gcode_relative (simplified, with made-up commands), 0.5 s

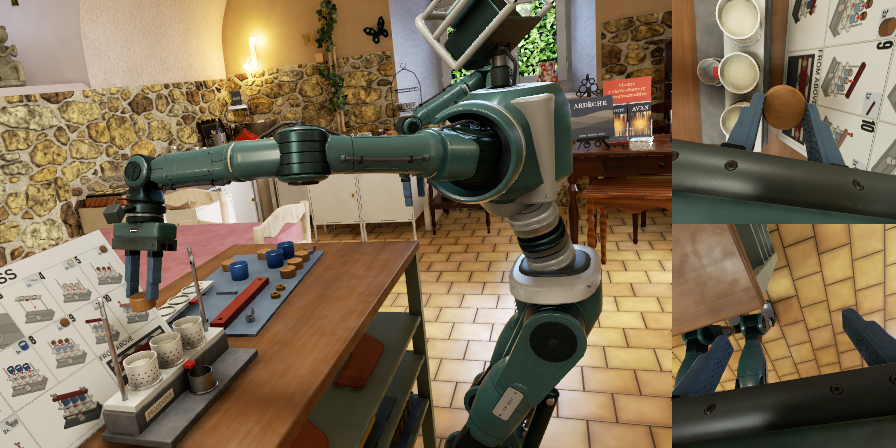R 349 -329 982, 0 0 -100, 0 -100 0, 110. L 558 554 1035, 2 32 -95, 100 -4 0, 39. Base. Camera -178 1201 1341, 45 -86 -25, -89 -43 -13

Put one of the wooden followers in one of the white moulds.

T2 G91 G1 X-54.6 Y74.4 Z-23.0 A-0.1 B0.0 C7.4 S32.7
